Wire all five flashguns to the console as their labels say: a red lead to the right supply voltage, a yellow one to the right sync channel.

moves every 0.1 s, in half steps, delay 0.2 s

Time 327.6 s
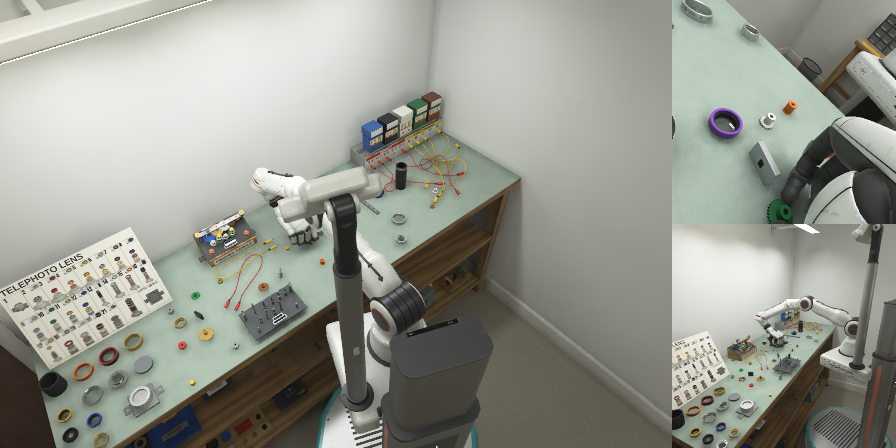C545 R450823549500600500578500437009t525543655i526586656m509562594r486558584l470558576e477721488

R502472496m500501498r500502498
R502464492
R503454483501500502500
R506440472504500502500
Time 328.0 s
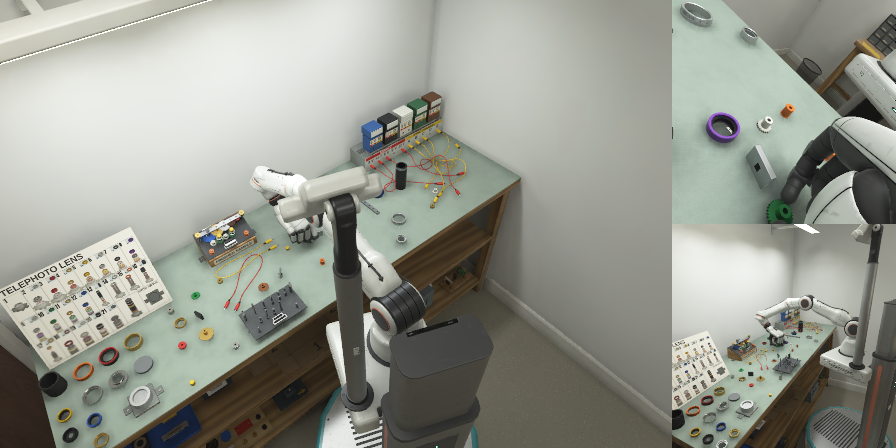C545 R450819549500600500578500437009t525544654i526586657m509563592r486560582l469559574e478718487

R508444450504500502500
R508462425
R508494418
R509528427496500498500
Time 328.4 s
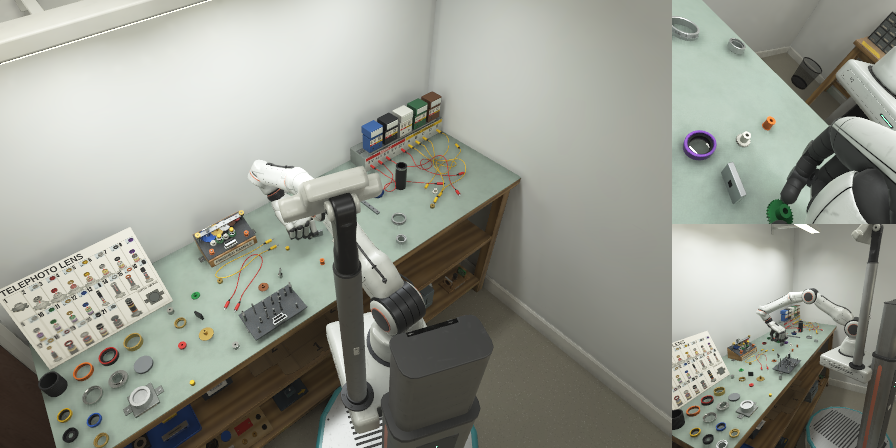C545 R451809541498600503578504437009t525544654i526586657m509563591r486560581l469559574e481702478

R508550447493500497500
R505552468495500496500
R502544482496500498500
R502534489
